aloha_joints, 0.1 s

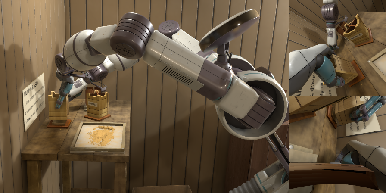R joints -17 128 30 94 71 -8 -10, 912 -410 884, 59 -33 -74, 52 85 4, 9, tips 20 40 153, 29 72 154, 5 66 153. L joints 157 8 -129 79 144 -27 -50, 864 -169 962, 34 1 -94, -9 100 -2, 68, tips 21 -11 153, 30 -99 154, 6 -100 154. Torso joints 285. Base. Camera 447 1395 1444, 2 -96 -27, -100 -3 4
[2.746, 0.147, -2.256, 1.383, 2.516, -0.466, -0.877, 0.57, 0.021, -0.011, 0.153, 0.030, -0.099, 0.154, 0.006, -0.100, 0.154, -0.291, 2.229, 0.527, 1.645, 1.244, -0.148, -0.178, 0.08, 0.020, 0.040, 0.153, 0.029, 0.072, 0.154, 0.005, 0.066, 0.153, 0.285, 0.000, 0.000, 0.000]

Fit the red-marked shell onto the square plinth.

[2.744, 0.147, -2.256, 1.384, 2.515, -0.462, -0.877, 0.45, 0.023, -0.052, 0.146, 0.029, -0.074, 0.150, 0.007, -0.085, 0.151, -0.293, 2.231, 0.522, 1.643, 1.250, -0.143, -0.180, 0.00, 0.023, 0.061, 0.147, 0.029, 0.057, 0.149, 0.006, 0.061, 0.151, 0.284, 0.000, 0.000, 0.000]
